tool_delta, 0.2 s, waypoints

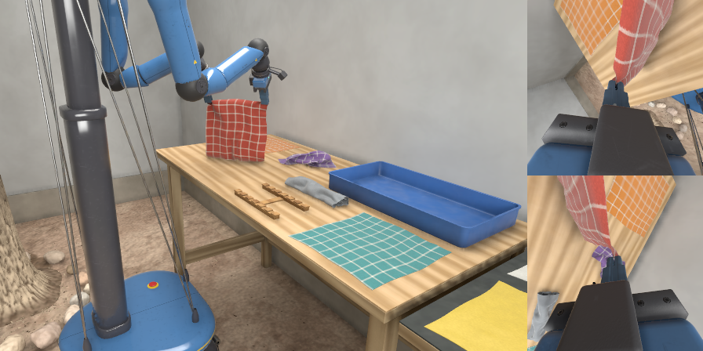R 8 214 1536, 12 87 48, 23 -50 84, 1. L -224 220 1599, 14 86 48, -23 50 -83, 2. Base. Camera 478, 0 32 95, 100 -1 0

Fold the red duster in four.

R499491499500500500499 L498509499500499500503 B500500500
